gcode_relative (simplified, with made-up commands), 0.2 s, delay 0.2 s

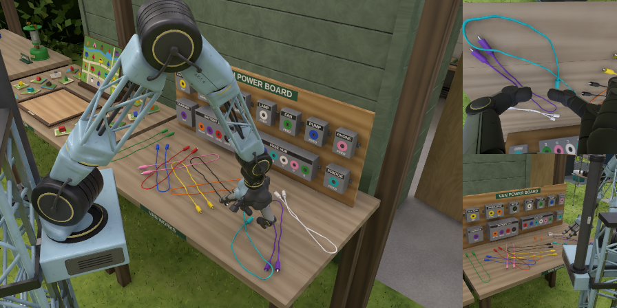R 587 11 97, 12 17 -98, -41 91 10, 26, tips 0 -26 157, 30 125 157, 0 24 160, -30 122 159. Base. Camera 178 -888 985, 29 79 -54, 94 -34 1

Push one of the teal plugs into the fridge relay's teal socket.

G91 G1 X9.0 Y44.8 Z4.2 A0.2 B-1.2 C14.9 S25.8
